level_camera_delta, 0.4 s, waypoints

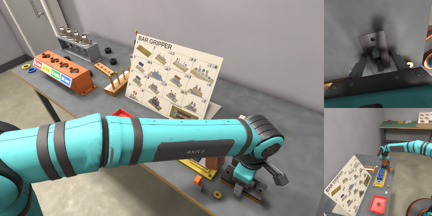R 200 648 333, 0 100 0, -63 0 -78, 72. Camera 666, -6 68 73, 100 9 0

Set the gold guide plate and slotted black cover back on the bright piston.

R499503500501500499460
